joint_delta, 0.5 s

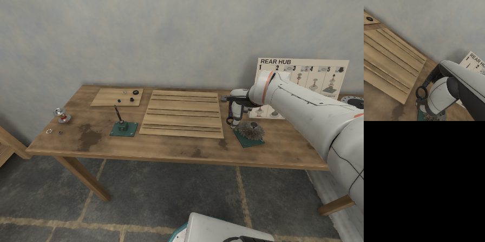R joints -6 -13 124 -2 37 -19, 543 85 106, 0 1 -100, 98 19 0, 25, tips 22 34 177, 21 96 178, 9 63 90, -15 60 80, -31 60 72. Torso joints 357. Base. Camera 18 177 604, 67 17 -72, 25 -97 0

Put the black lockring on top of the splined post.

R640497473602573270485t501515497i503486497m500500500r500501500l501500500 B500500500
